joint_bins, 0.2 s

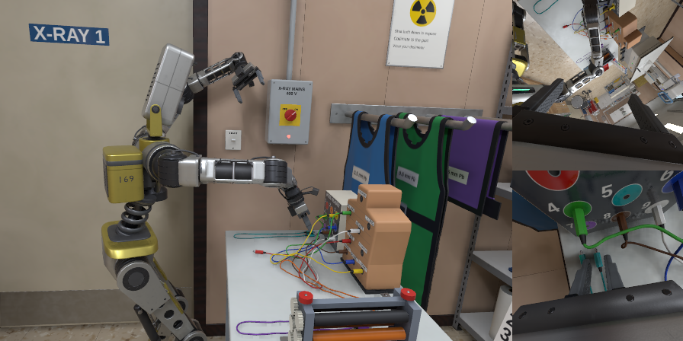R joints 91 28 -112 78 -116 64 -94, 604 -194 865, 44 -20 -88, -40 -92 0, 22. L joints 143 19 -118 48 0 94 -111, 438 46 1391, -10 -78 -62, 51 -58 64, 110. Torso joints 398. Base. Camera -197 -1172 1385, 47 85 -23, 88 -48 4

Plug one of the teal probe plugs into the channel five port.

126 122 130 120 130 124 122 52 128 128 128 128 128 128 128 255 128 128 128 128
